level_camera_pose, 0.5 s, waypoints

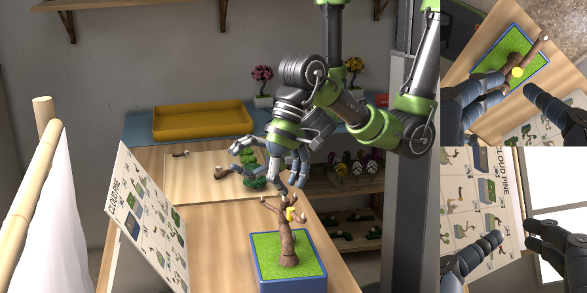R 9 485 1227, -94 -9 -32, 6 -99 8, 22, tips 0 -20 145, 12 19 147, -12 19 147. L 117 468 1023, 8 99 13, -72 15 -68, 20, tips 0 19 145, 12 -18 147, -12 -18 146. Base. Camera 734, -2 34 94, 100 6 0
R502621557406491468506401508022t500500500i500500500m500500500 L529617506508599513428515432020t500500500i500500500m500500500 B500500500

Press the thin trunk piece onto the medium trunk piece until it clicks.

R502591557406491468506401508022m500500499 L529587506508599513428515432021i500500501
